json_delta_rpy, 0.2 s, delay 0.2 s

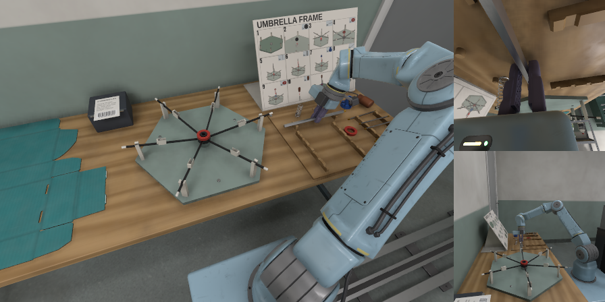R 466 -326 776, -1 26 -97, -100 -1 1, 10. Base. Camera 14 159 1268, 63 -22 -75, -33 -95 0

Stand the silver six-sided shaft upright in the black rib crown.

{"arm": {"position": {"x": 0.3, "y": 4.5, "z": 18.9}, "rotation": {"roll": -1.0, "pitch": 0.1, "yaw": -2.5}, "grip": 0.00}}
